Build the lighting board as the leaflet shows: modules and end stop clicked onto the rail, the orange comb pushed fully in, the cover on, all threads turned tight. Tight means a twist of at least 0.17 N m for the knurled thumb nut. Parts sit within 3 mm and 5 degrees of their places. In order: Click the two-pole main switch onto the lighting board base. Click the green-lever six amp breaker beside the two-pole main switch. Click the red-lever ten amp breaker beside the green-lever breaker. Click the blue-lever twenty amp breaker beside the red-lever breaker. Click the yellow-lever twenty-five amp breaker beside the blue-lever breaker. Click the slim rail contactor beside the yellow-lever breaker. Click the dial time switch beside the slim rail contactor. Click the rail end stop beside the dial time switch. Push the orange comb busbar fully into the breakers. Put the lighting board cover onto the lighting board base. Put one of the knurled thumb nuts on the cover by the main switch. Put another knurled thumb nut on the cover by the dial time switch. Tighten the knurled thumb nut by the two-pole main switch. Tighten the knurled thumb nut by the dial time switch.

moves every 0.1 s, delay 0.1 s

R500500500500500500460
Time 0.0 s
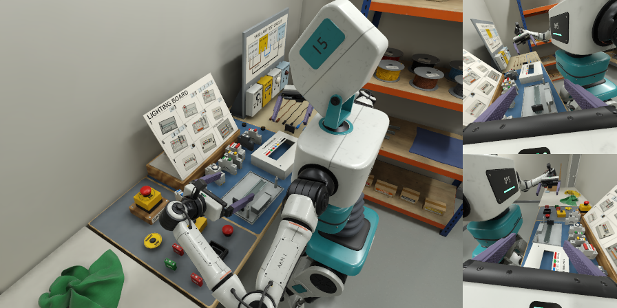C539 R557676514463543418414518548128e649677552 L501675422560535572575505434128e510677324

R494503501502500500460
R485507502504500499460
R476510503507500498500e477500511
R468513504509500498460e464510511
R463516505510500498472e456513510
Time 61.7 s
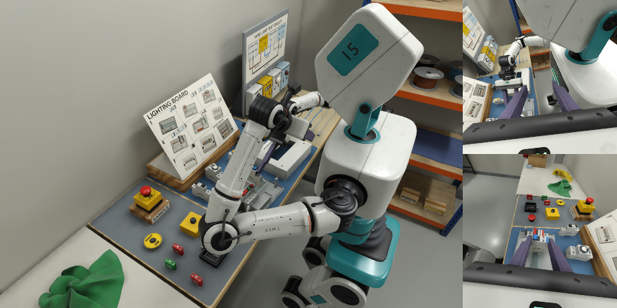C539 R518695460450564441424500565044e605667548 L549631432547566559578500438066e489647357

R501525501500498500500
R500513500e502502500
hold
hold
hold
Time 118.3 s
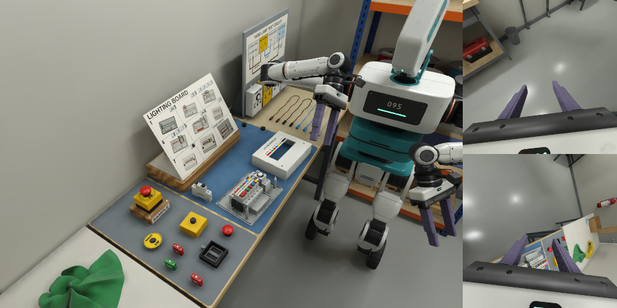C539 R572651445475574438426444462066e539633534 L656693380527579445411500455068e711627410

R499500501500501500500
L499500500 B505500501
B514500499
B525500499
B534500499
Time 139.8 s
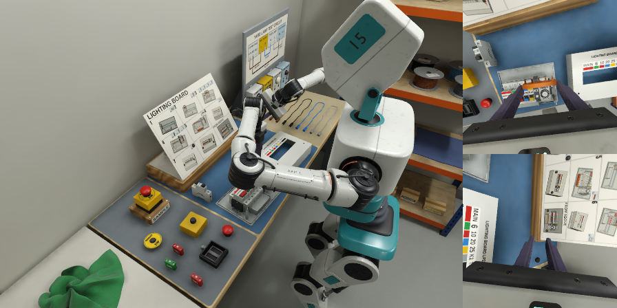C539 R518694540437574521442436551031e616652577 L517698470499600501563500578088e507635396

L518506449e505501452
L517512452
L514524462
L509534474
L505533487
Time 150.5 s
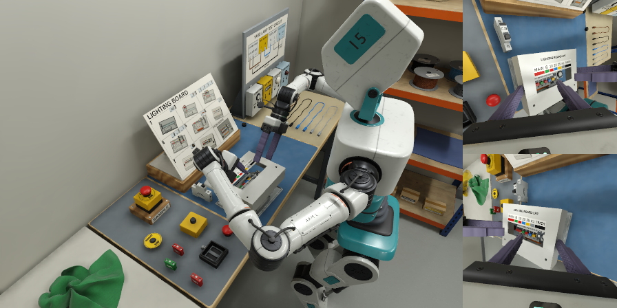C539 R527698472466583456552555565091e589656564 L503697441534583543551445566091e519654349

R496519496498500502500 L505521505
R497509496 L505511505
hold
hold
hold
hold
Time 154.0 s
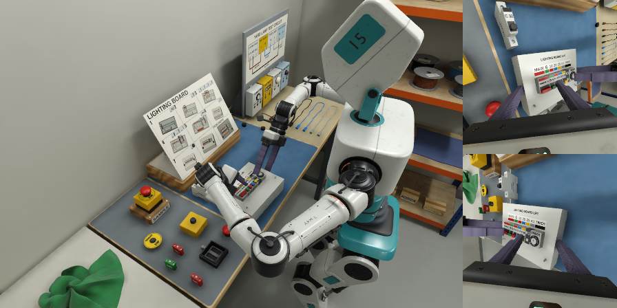C539 R527710472466584457552555565091e590662564 L503710442534583543551445566091e520658349

hold
R498499498 L503500503
R500499500 L501499501
R502499503 L499499498
R504499506 L497499495
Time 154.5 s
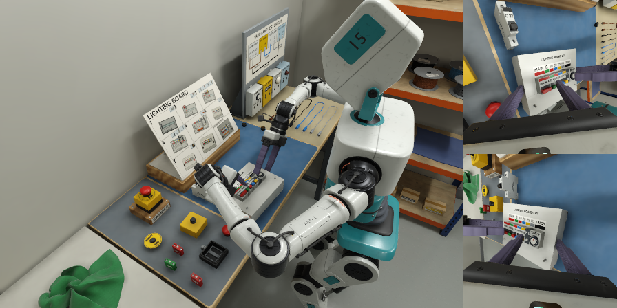C539 R528710473465582455551557565090e592663565 L503710441535582544551443564090e520658348

hold
R501500502 L499500498
hold
hold
R503488504 L497488497
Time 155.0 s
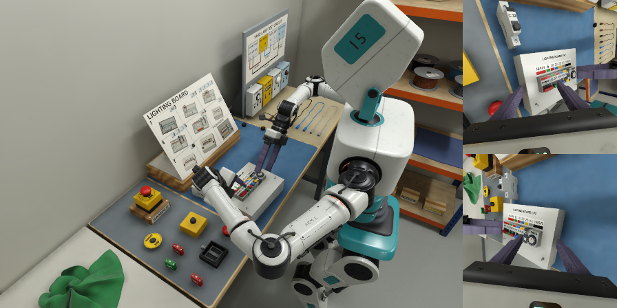C539 R529710474465582455551557564090e594663567 L502710440536582545551442564090e520658348

R504477510501501500460 L493477492499500501500
R502478525505503500460 L485475485497498506500
R498487541509504500460e516481512 L478481480496496511500
R494497552512506500469 L473489478494494515500
R492505557514507500500 L472495477493494516500
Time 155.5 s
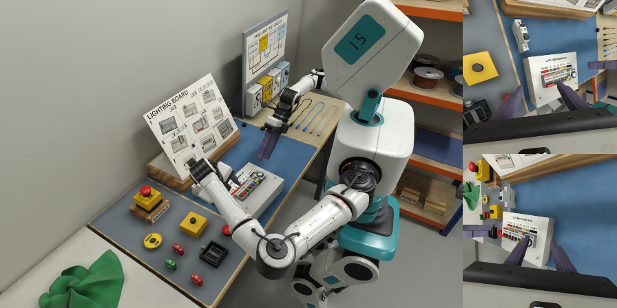C539 R528702491462586467555550567050e600655571 L493700432521589542555454570090e523653344

R491508558514507501500 L472498477493494517500e510491487
R491508558514507500500 L472499476493494517500
R491508559515508500500 L472498476493494517500
R491508559515508500500 L472498476493494517500
R491507558515507501500 L472497477494493517500
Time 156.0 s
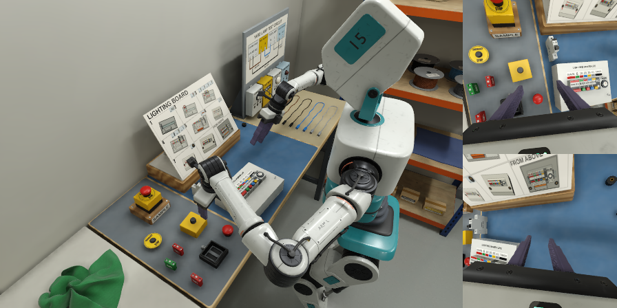C539 R523706523459591497564532570046e607652574 L477698419487595530556482581090e528650338

R492507558515507501500 L472496476494493517500
R492507558515508500500e507496503 L472496476493494517500
R492506558515508500500e503495502 L473497476493494516500
R492506558515507501500 L473496476493494516500
R492505558514507501500 L473495476493494517500
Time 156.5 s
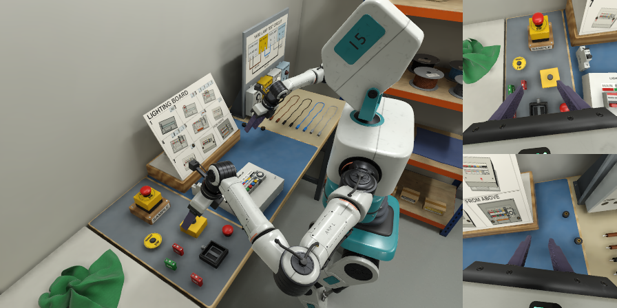C539 R519710555459587527573513567046e611651575 L462696405455588515547509588090e533651334

R493505555513507500500 L474495477493494516500
R493505549513507500500 L476496479494494515500
R494504538511505501500 L482497483496495512500
R497502527507503501500 L488497488497497508500
R499501514504502500500 L494498494498499504500
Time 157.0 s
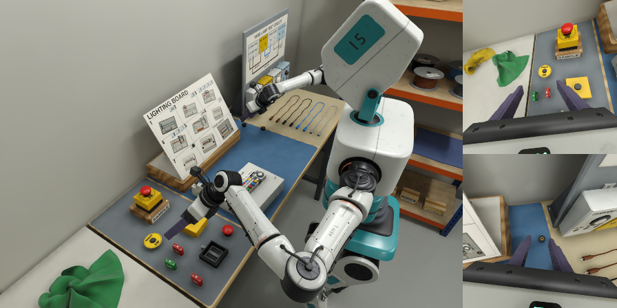C539 R516712579463580548580501560046e610653575 L451694395434575502534528590090e536652331

hold
hold
L500500500
hold
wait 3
R499509502
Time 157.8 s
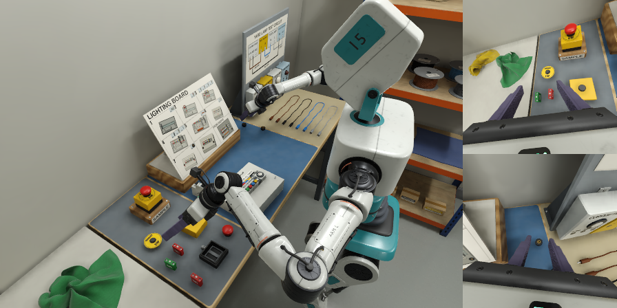C539 R516712580464579550580500559046e609653575 L451694395433575501534529589090e536652331

R497518504
R496524506e498505499
R496525506
R496521505
R496516504
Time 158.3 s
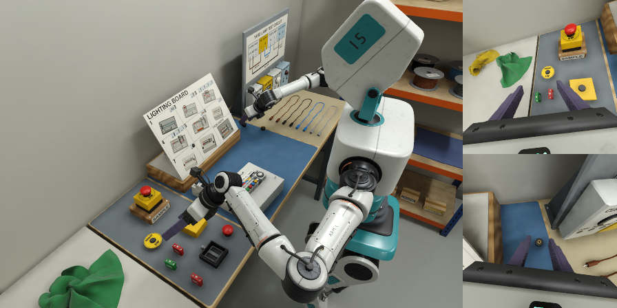C539 R514723582464579550580500560046e608657574 L451694395433575501534529589090e536651331

R498509503
hold
hold
R500499500500500500471
hold
hold
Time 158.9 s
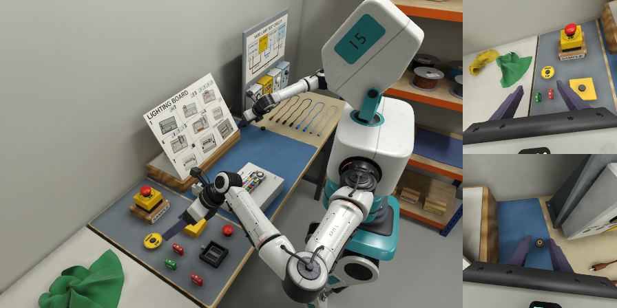C539 R513726583464579550580500560046e607658574 L451694395433575501534529589090e536651331

hold
hold
hold
hold
hold
R500488499
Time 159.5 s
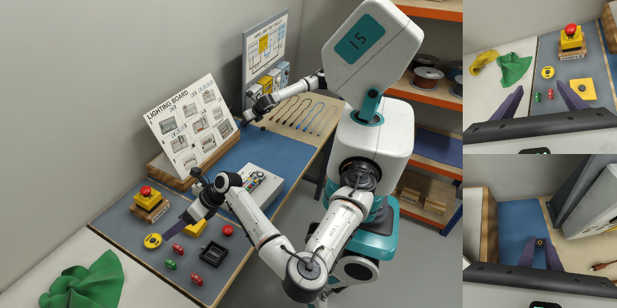C539 R513726583464579550580500559023e607658574 L451694395433575501534529589090e536651331

R500476496500498500500
R499467485500494500500
R499465472500489500500
R497466461500485500500
R497469455500483500500
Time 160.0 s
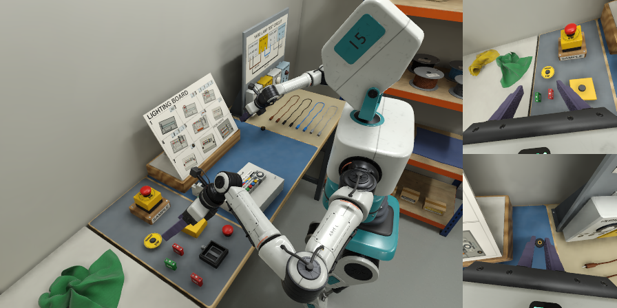C539 R512709572456579544570500571023e610652575 L451694395433575501534529589090e536651331

R497471452499482500500e501485500
R498471452499481500500
R498472452500481499500
R498475450500482499500
R498479448499482500500
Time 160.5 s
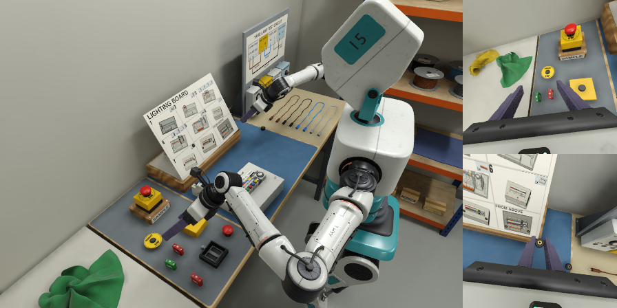C539 R511694545444579526542499591023e608645574 L451694395433575501534529589090e536652331

R498483448499481500500
R498488446500481500500e485493493
R499493444500482500500e483492492
R499498443499482500500e481495490
R499500443499481500500
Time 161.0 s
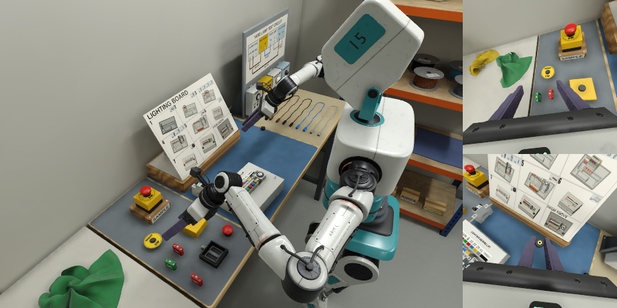C539 R511688515439579505508500600023e599641570 L451694395433575501534529589090e536651331

R499500443500481500500
R500500443500481500500
R500501443499482500500
R500503444499482500500e476501482
R501507444500481500500e476500480
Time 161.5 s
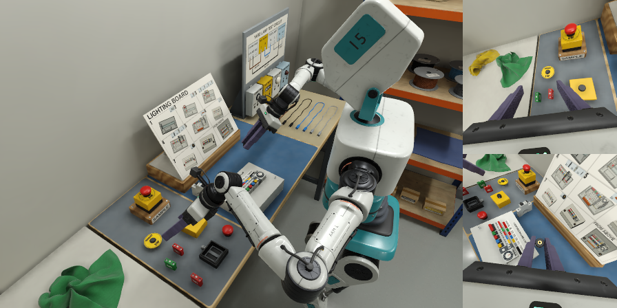C539 R511689484441579484473500596023e586642561 L451694395433575501534529589090e536651331

R501510444500481500500
R501513445499481500500
R501515446499481500500
R502517447499482501500
R502518448500482501500
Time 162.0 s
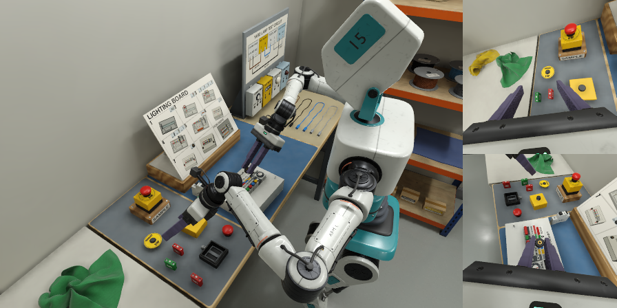C539 R511696454450579464441500581023e573646548 L451694395433575501534529589090e536651331

R502518450500483500500
R502516455499484500500e484509473
R502512465499488500500
R501509476499492500500
R500505488500496500500
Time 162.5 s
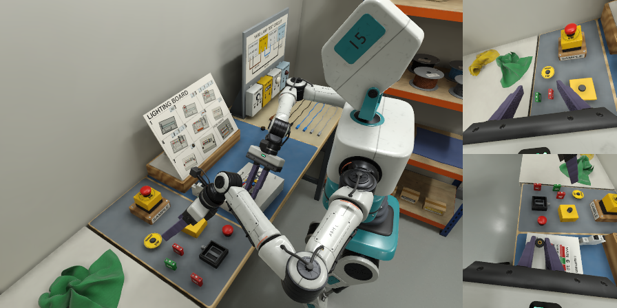C539 R512704433461579453423500564023e565650536 L451694395433575501534529589090e536651331

R500501497
R500499501500500501500
hold
hold
R500500500
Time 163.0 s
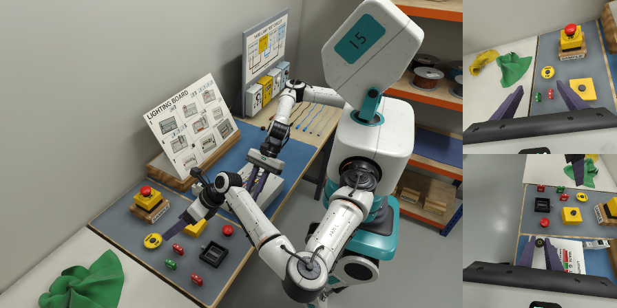C539 R512704431461579452422500562023e564651534 L451694395433575501534529589090e536651331

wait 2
R496504495
R492508491500499500500
R494510493
R497509497
R499506500
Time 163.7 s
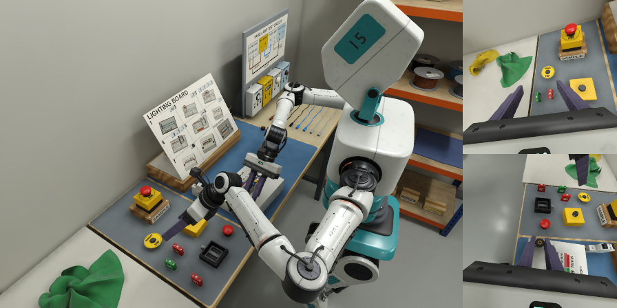C539 R510708429462579452421500562023e563653531 L450694395433575501534529589090e536651331

hold
R499502500
hold
R499502500
R500501500
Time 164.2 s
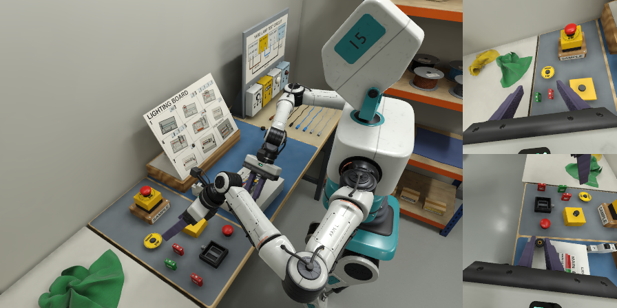C539 R510709428462579451421500562023e563654531 L451694395433575501534529589090e536651331

R501500500
R501501501
R500501501
R500502501
R500503500
